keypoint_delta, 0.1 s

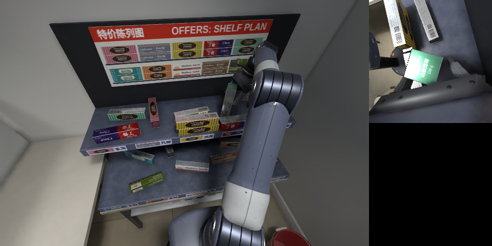R 227 435 600, -42 91 -8, -19 0 98, 85. Base. Head -10 46. Camera 840, 0 72 70, 100 0 0

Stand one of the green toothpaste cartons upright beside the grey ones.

R467486499570518507538518498
